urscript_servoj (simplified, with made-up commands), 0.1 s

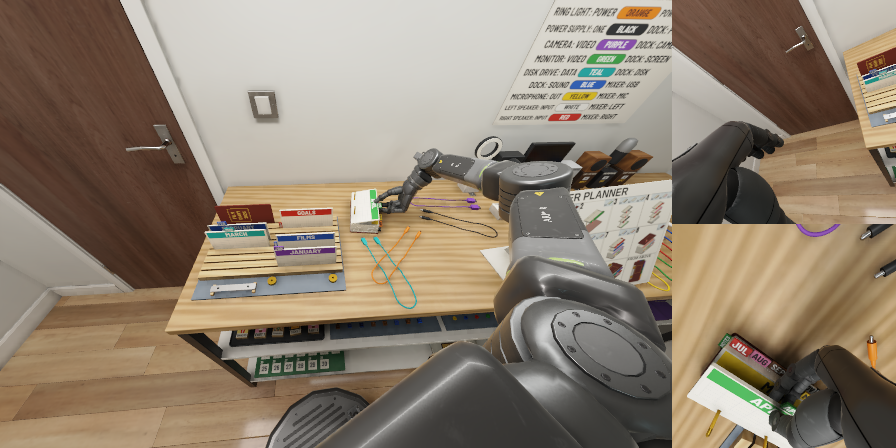R joints 84 64 -107 50 -42 66 -86, 530 -482 67, 48 80 -35, -23 -28 -93, 6, tips 15 37 124, 25 57 125, 7 57 125, -11 43 56, -22 42 51. L joints 32 119 19 117 121 -86 33, 272 340 477, 0 0 -100, -100 0 0, 96, tips 15 12 123, 21 -106 124, 4 -106 125, -13 -107 122, -28 -104 102. Torso joints 308. Base. Head -30 44. Camera 76 -42 581, 61 -36 -71, -50 -87 1
right: servoj([1.4610, 1.1087, -1.8744, 0.8770, -0.7255, 1.1503, -1.5067])
right: rq_move(240)
right: set_thumb([0.015, 0.037, 0.124])
right: set_index([0.025, 0.057, 0.125])
right: set_middle([0.007, 0.057, 0.125])
right: set_ring([-0.011, 0.043, 0.056])
right: set_little([-0.022, 0.042, 0.051])
left: servoj([0.5547, 2.0824, 0.3400, 2.0431, 2.1091, -1.5065, 0.5722])
left: rq_move(0)
left: set_thumb([0.015, 0.012, 0.123])
left: set_index([0.021, -0.106, 0.124])
left: set_middle([0.004, -0.106, 0.125])
left: set_ring([-0.013, -0.107, 0.122])
left: set_little([-0.028, -0.104, 0.102])
set_torso([0.308])
set_base([0.000, 0.000, 0.0000])
set_head([-0.5190, 0.7657])

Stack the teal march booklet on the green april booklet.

right: servoj([1.4592, 1.1236, -1.8688, 0.8561, -0.7263, 1.1783, -1.5342])
right: rq_move(242)
right: set_index([0.025, 0.056, 0.125])
right: set_middle([0.006, 0.057, 0.125])
right: set_ring([-0.011, 0.043, 0.055])
right: set_little([-0.021, 0.041, 0.052])
set_base([0.000, 0.000, -0.0002])
